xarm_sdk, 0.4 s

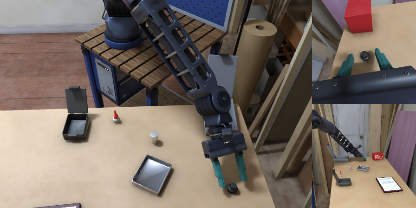R 514 783 36, 40 68 -61, 86 -51 0, 56. Camera 926 868 718, -51 -47 -72, -68 74 0
arm.set_servo_cartesian([513.8, 782.5, 36.2, -179.8, -52.4, 59.1])
arm.set_gripper_position(433)

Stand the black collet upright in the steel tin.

arm.set_servo_cartesian([520.6, 793.5, 18.1, -179.8, -52.5, 59.2])
